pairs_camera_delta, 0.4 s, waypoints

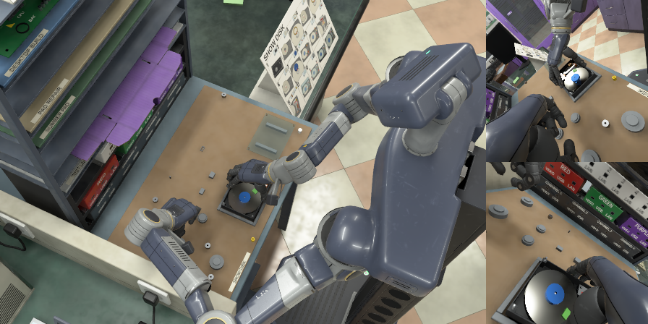R 13 85 1599, -11 52 85, -90 -41 13, 96, tips 15 -9 124, 21 103 125, 4 103 125, -12 103 122, -28 99 105. L -150 175 1470, -2 49 87, -58 71 -41, 10, tips 17 -29 106, 18 -65 107, 6 -43 74, -10 -40 66, -21 -39 60. Base. Camera 2359, 3 -48 -88

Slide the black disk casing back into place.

R: position x=+0 y=+1 z=-3 grip=-14 thumb thumb_x=+0 thumb_y=+32 thumb_z=+3 index index_x=+0 index_y=-12 index_z=+3 middle middle_x=+0 middle_y=-10 middle_z=+0 ring ring_x=+0 ring_y=-5 ring_z=+1 little little_x=+0 little_y=+1 little_z=-1 | L: position x=+0 y=+0 z=+0 rotation rx=-0.1 ry=-0.1 rz=+0.0 thumb thumb_x=+0 thumb_y=+0 thumb_z=+0 index index_x=+0 index_y=+0 index_z=+0 middle middle_x=+0 middle_y=+0 middle_z=+0 ring ring_x=+0 ring_y=+0 ring_z=+0 little little_x=+1 little_y=+0 little_z=-1 | base forward=+0 left=+0 turn_left=+0.0
